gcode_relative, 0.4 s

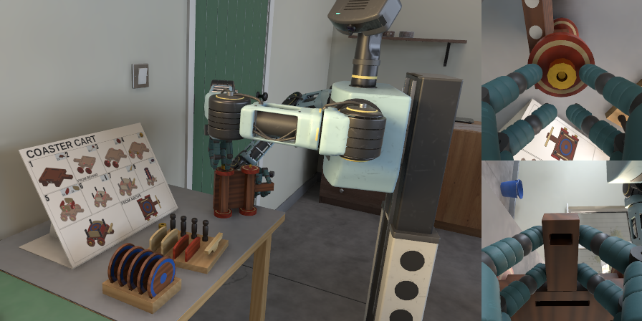R 308 -192 76, -51 86 0, 1 0 100, 19, tips 18 -18 130, 19 17 130, -19 18 130, -19 -18 130. L 434 -91 169, 0 0 -100, -46 89 0, 28, tips 19 21 131, 19 -23 131, -19 -12 128, -19 12 128. Base. Camera 157 1051 533, 17 -94 -28, -98 -20 5

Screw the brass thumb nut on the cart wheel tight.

T1 G91 G1 X0.0 Y0.0 Z0.0 A0.0 B0.0 C0.0 S3.9
T2 G91 G1 X0.0 Y0.0 Z0.0 A0.0 B0.0 C0.0 S32.4
T2 M100 (thumb) 0.0 -2.0 0.0
T2 M100 (index) 0.0 4.5 0.0
T2 M100 (middle) 0.0 -3.2 1.5
T2 M100 (ring) 0.0 3.2 1.5
